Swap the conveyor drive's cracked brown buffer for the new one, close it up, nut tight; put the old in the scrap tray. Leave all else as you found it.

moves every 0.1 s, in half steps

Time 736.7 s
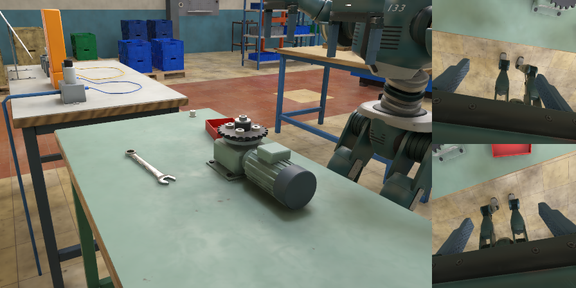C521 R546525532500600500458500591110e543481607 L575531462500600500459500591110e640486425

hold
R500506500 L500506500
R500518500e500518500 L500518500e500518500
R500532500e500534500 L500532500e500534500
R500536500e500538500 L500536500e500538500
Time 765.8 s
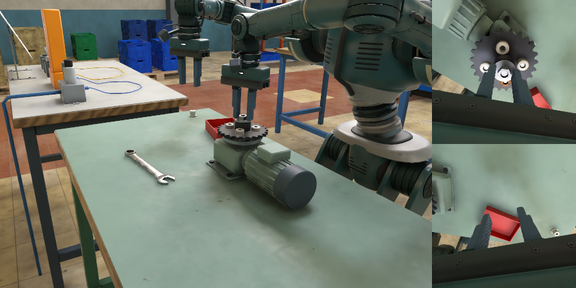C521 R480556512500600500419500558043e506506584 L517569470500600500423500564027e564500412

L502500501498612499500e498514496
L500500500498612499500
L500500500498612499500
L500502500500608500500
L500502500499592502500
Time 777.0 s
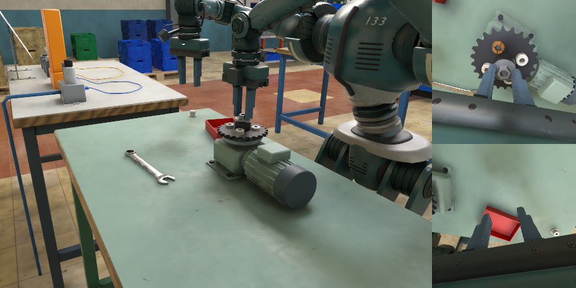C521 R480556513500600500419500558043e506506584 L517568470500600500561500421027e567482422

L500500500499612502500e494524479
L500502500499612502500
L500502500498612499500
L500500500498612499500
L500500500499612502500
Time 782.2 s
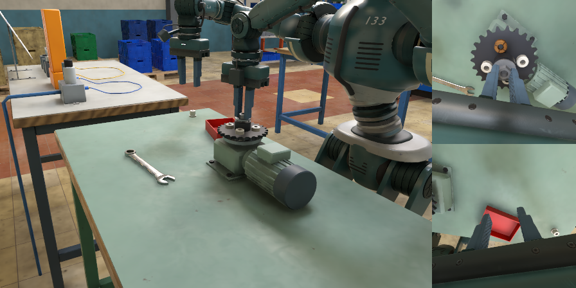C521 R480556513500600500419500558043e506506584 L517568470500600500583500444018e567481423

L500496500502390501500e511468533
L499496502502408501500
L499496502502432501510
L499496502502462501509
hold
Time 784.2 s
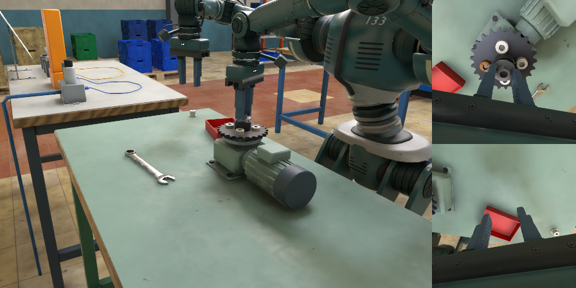C521 R480556513500600500419500558043e506506584 L517568470500600500436500423027e565493414

L500500500500612500500e498518490
L500502500500614500500
L500500500497614500500
L500500500497612500500
L500500500498612499500
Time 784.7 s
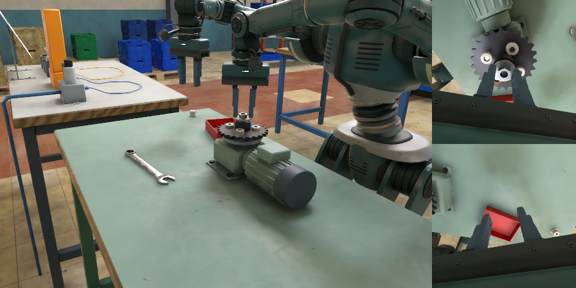C521 R480556513500600500419500558043e506506584 L517568470500600499402500517027e564499412

L500502500500612500500e497518495
L500500500500612500500
L500500500498612499500
L500500500498612499500
L502502501500612500500e497510500
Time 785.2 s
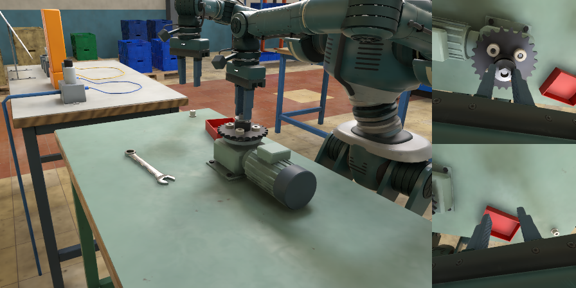C521 R480556513500600500419500558043e506506584 L517568470500600500456500590027e563504411

L500500500499608502500
L500500500497592500500
L500500500498570499500
L500500500500538500500
L500500500500512500500
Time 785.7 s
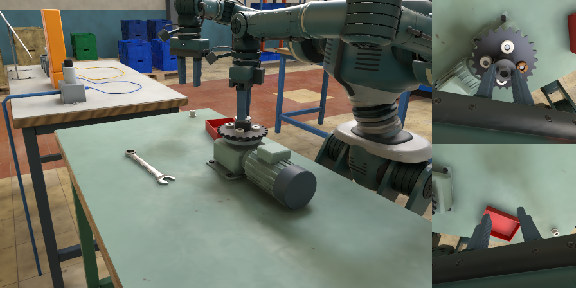C521 R480556513500600500419500558043e506506584 L517568470500600500535500594027e563506410

hold
L500500500500500500473
L500500500
hold
hold
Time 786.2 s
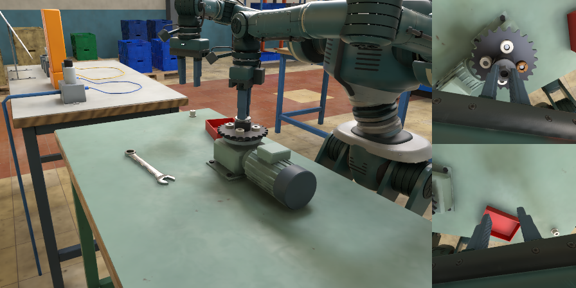C521 R480556513500600500419500558043e506506584 L517568470500600500537500593018e563506410

hold
hold
L500500500500454500500
L500500500500408500500
L500500500502388501500
L500500500502388501500
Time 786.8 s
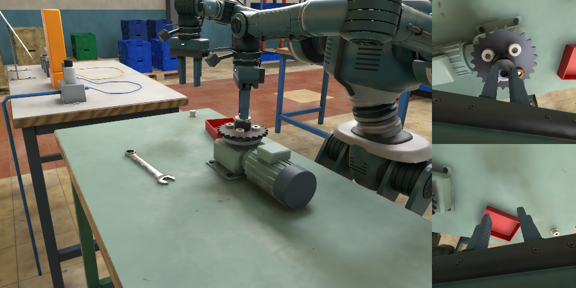C521 R480556513500600500419500558043e506506584 L517568471500600500484500599018e563504411

L498500499503388500500e503482503
L498500499503386500500
L500500497502386501500
L500498497502388501500
L500498497502388501500e503480505
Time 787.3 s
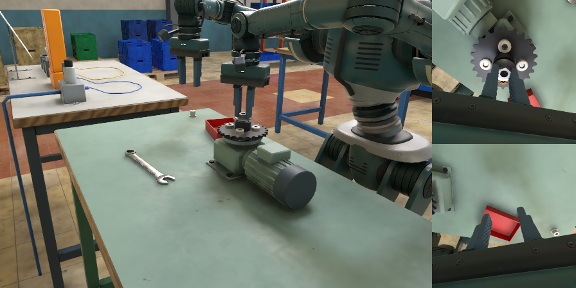C521 R480556513500600500419500558043e506506584 L517568471500600500407500536018e563500412

L500498497502386501500
L500498497502386501500
L500498497502388501500e505474510
L501498498500388500500
L501498498500388500500
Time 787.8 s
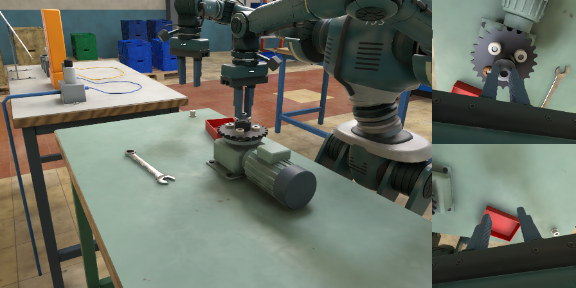C521 R480556513500600500419500558043e506506584 L517568471500600500422500438018e564494414

L501498498502388501500
L501498498502388501500
L501498498503386500500e508470515
L501498498503386500500
L501498498500388500500
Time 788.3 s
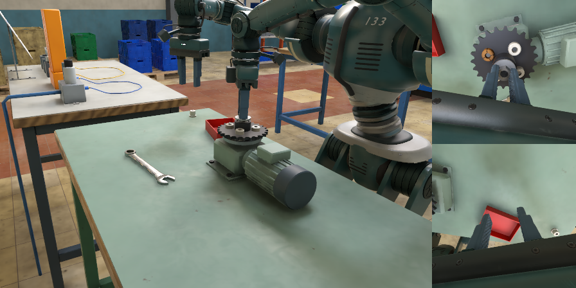C521 R480556513500600500419500558043e506506584 L517568470500600500505500400018e566487418

L501498498501388498500
L500498500503388500500
L500496500502388501500
L500496500502388501500
L500496500502390501500
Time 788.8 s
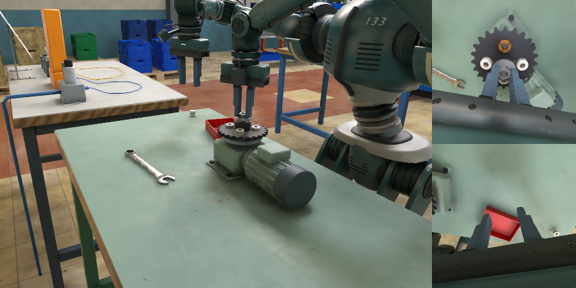C521 R480556513500600500419500558043e506506584 L517568470500600499593500463018e568480424

L500496500502408501500
L499496502502432501510
L499496502502462501509
hold
hold
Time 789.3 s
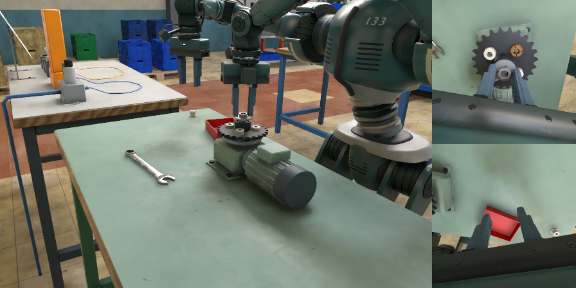C521 R480556513500600500419500558043e506506584 L517567471500600500599500515027e569476428

L500500500500508500500
L500500500500546500500
L501502498498588499500
L501502498498608499500e492524475
L500502500499612502500
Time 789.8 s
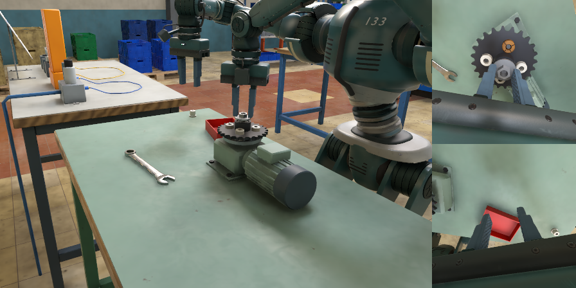C521 R480556512500600500419500558043e506506584 L517567470500600500592499462027e568480424

L500500500499612502500
L500500500497612500500
L500500500498612499500
L502502501498614499500
L500502500500612500500
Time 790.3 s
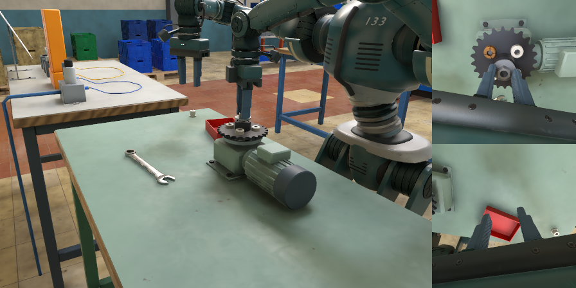C521 R480556513500600500419500558043e506506584 L517567470500600500513500401027e566488417

L500500500500612500500e496520486
L500500500497612500500
L500500500497612500500
L500502500500612500500
L500500500500612500500
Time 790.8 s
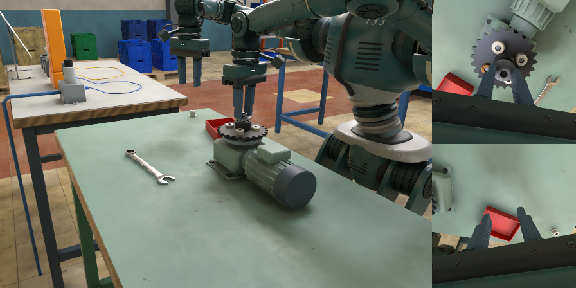C521 R480556513500600500419500558043e506506584 L517567470500600500421500438027e564494414

L502500501498612499500
L502500501497612500500
L500502500500612500500e498516493
L500502500500612500500
L498500499498612499500
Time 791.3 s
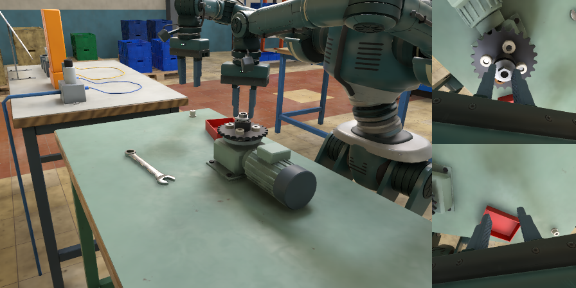C521 R480556513500600500419500558043e506506584 L517567470500600500407500537027e564500412

L500500500498614499500
L500500500500612500500
L501500498499612502500e500512494
L500500500497612500500
L502500501498610499500
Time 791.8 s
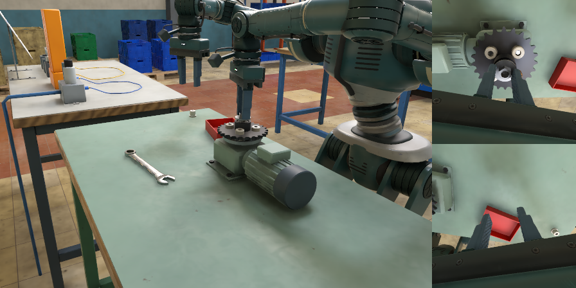C521 R480556513500600500419500558043e506506584 L517567470500600500485500599027e563504410

L502500501498592499500
L500500500500568500500
L500500500500538500500
hold
hold
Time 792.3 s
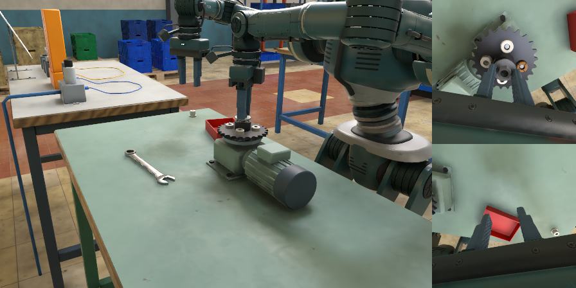C521 R480556513500600500419500558043e506506584 L517567470500600500537500593027e563507410

L500500500500500500473
hold
hold
hold
hold
hold
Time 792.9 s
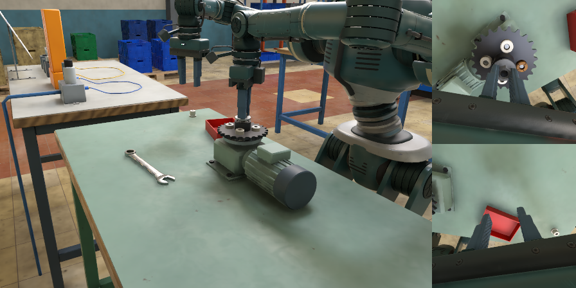C521 R480556513500600500419500558043e506506584 L517567470500600500537500593018e563507410

L500500500500456500500e502490501
L500500500500410500500
L500500500500392500500
L498500499502392501500
L498500499502392501500e503484503
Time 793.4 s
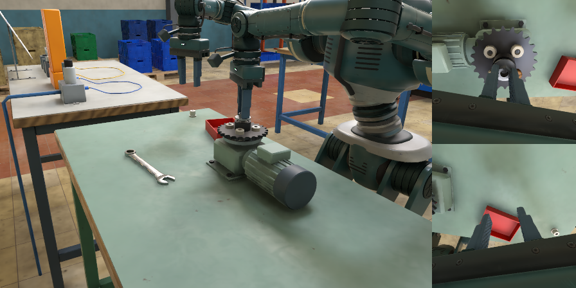C521 R480556513500600500419500558043e506506584 L517567471500600500467500594018e563504411

L498500499502392501500
L500500497502392501500
L500500497502392501500e505480504
L500500497502392501500
L500500497502392501500
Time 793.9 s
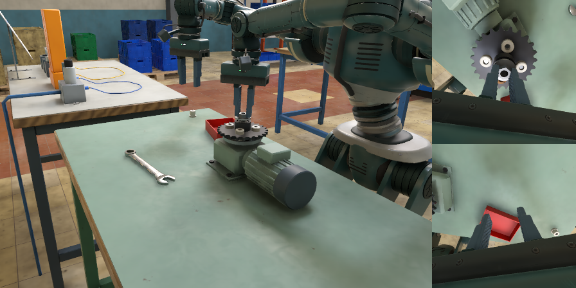C521 R480556513500600500419500558043e506506584 L517567471500600500403500523018e564499412

L500500497502392501500
L500500497502392501500
L500500497502392501500e506474508
L503500497500392500500
L503500497500392500500
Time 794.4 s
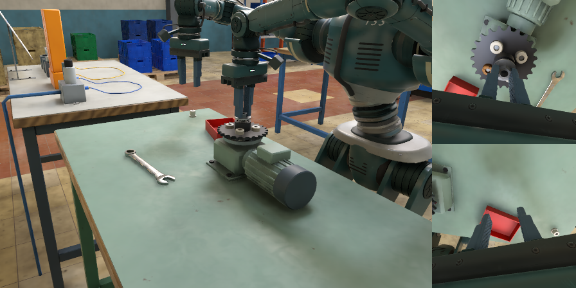C521 R480556513500600500419500558043e506506584 L517567471500600500428500431018e565494414

L503498497500392500500
L503498497500392500500
L501498498502392501500
L501498498503392500500e507470516
L501498498503392500500
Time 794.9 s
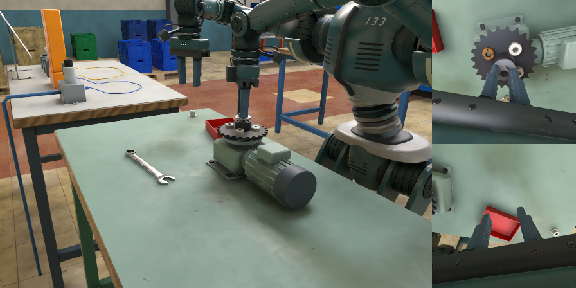C521 R480556513500600500419500558043e506506584 L517567470500600500520500402018e566487418

L503498500501392498500
L503498500500392500500
L502498501502394501500
L500498500503394500500
L500498500503392500500
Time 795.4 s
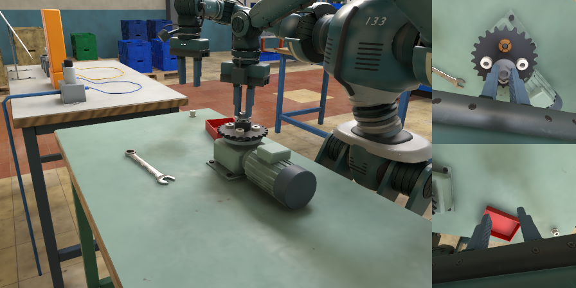C521 R480556513500600500419500558043e506506584 L517567470500600499593500463018e568480423

L500496500502396501500
L499496502502416501500
L499496502502442501500
L499496502502470501500
L499494502
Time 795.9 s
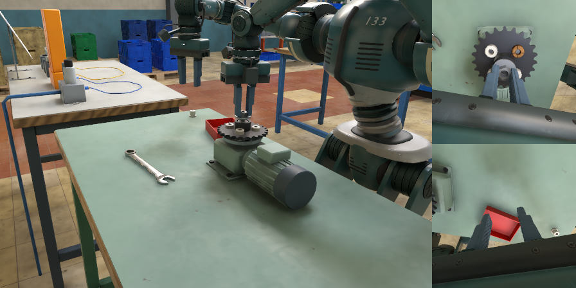C521 R480556513500600500419500558043e506506584 L517567470500600500596500528018e569475429

L500494500
L501494498
hold
hold
hold
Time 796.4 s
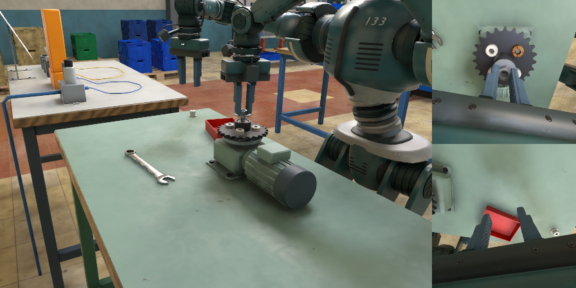C521 R480556513500600500419500558043e506506584 L517566470500600500596500528018e570475428

L498480496500504500500
L493462489500510500500
L482472472500522500500
L473498454498538499500
L463520435498552499500
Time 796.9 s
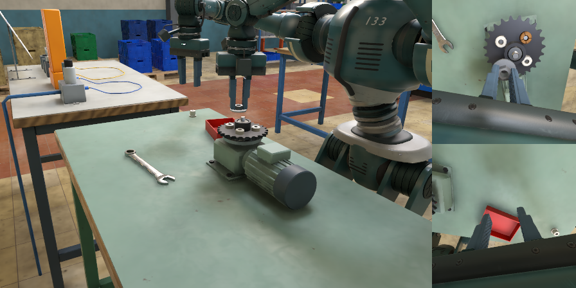C521 R480556513500600500419500558043e506506584 L513562463500600500600500507018e571476424

L457534424499562502500
L453540419499566502500
L452540417497568500500
L454544422497566500500
L457548427499562502500
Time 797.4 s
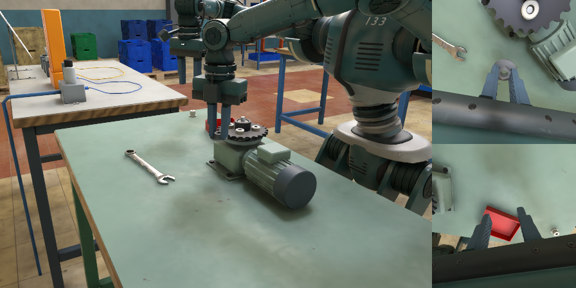C521 R480556513500600500419500558043e506506584 L501573442501600500586500449018e566492413

L465558439499550502500
L472568453499540502500
L480582470499526502500
L489590485499514502500e484550507
L497578495
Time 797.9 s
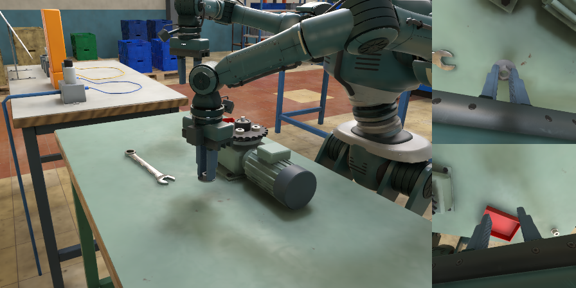C521 R480556513500600500419500558043e506506584 L495594433500600500569500428018e562508411

L500560497
L500540500
L500526500500502500500
L500512500
hold
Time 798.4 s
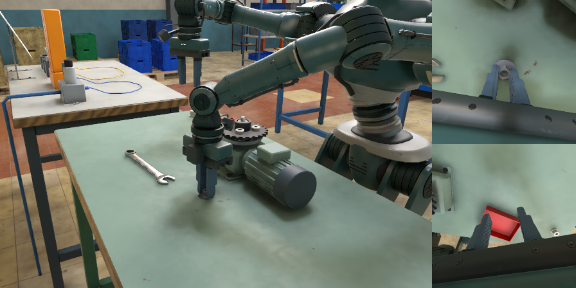C521 R480556513500600500419500558043e506506584 L495602433500600500569500427018e560514412

hold
hold
hold
L500500500500500500510
hold
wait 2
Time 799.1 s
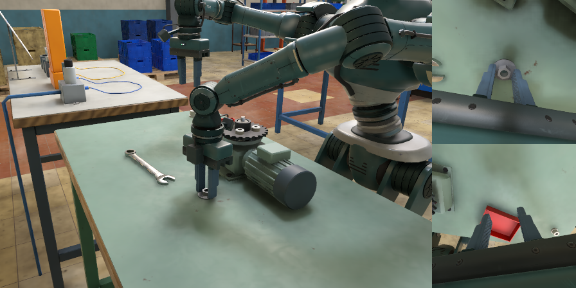C521 R480556513500600500419500558043e506506584 L495602433500600500569500427028e560514412

L500484500
L500458500
L502430504500500500525
L507412511
L515408526500504500500
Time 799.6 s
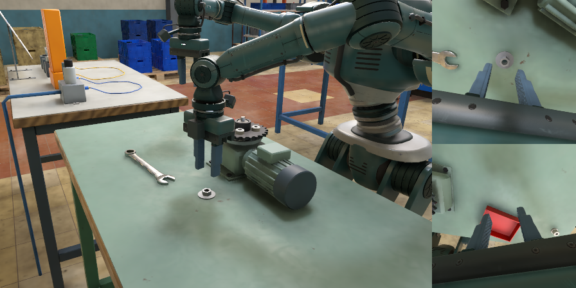C521 R480556513500600500419500558043e506506584 L496588433500600500569500427040e563505410

L524414543500508500500
L535430561500512500500
L543444573501514498500
L548454583500516497500
L548458585500518497500
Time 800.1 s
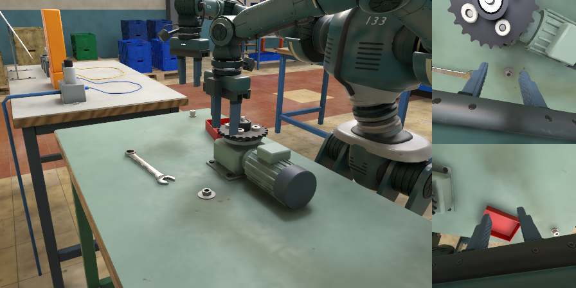C521 R480556513500600500419500558043e506506584 L507569452500600499559500419053e567491412

L548462585500518500500e508458528
L548464580500516500500e508460528
L541480569501512498500e502476525
L528508550501508498500
L515536529501506498500
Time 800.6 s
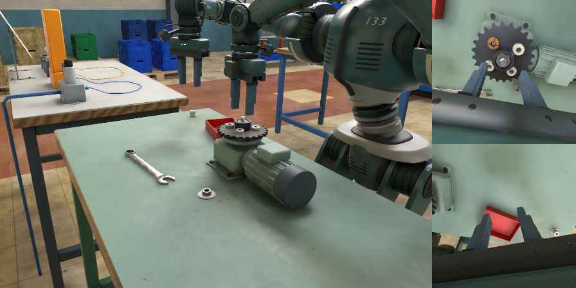C521 R480556513500600500419500558043e506506584 L517565470500600499549500413053e568483419

L507550511
L502550501
L500540500
L500526500
hold
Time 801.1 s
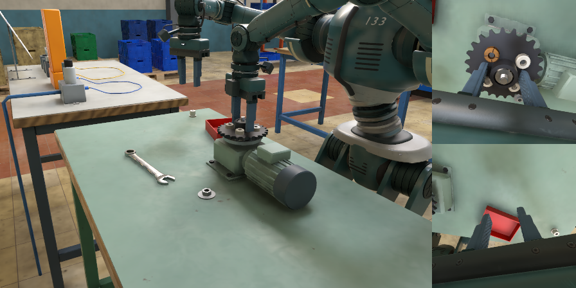C521 R480556513500600500419500558043e506506584 L517575471500600500548500412053e564488420

hold
L500500500499500502460
L500500500500500500460
L500500500500500500460
L498500499500500500460
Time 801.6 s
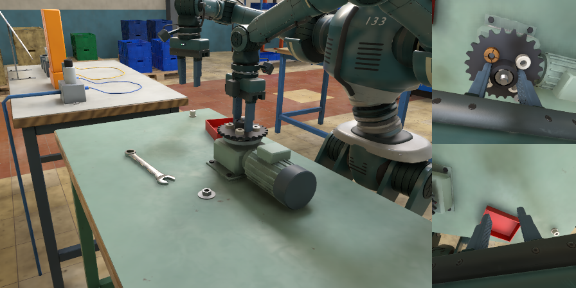C521 R480556513500600500419500558043e506506584 L517575471500600500548500412042e564488420

L498500499500500500490
L498500499500500500490
L498500499500500500490
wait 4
L500482500
L500464500
L500440500
R505498497 L500426497
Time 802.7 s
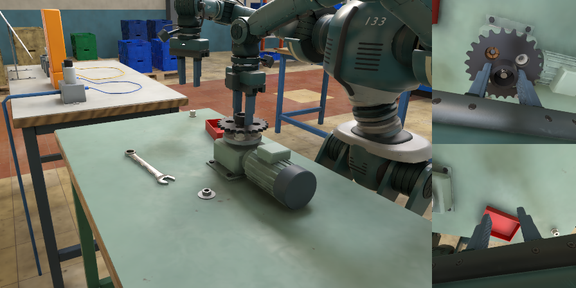C521 R480556513500600500419500558043e506506584 L517569470500600500548500412042e566486420

R521498481500494500500 L497428482
R542500460500488500500 L492442459
R563500441500484500500 L485466427
R575498430500480500500 L480488402
R582496425500478500500e481476439 L479500391
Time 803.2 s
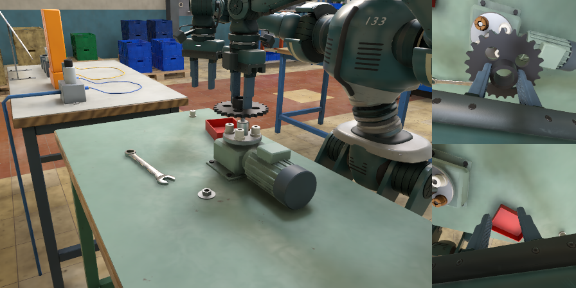C521 R493556501500600500413500549043e503504576 L514558456500600500548500412042e572483411

R582498425500480500500e483474430 L478500390
R582496425500480500500e484476423 L479500391
R579500428500480500500e487480419 L479500391
R571508434498482499500 L478500390499500502500
R559520445498484499500 L478502395
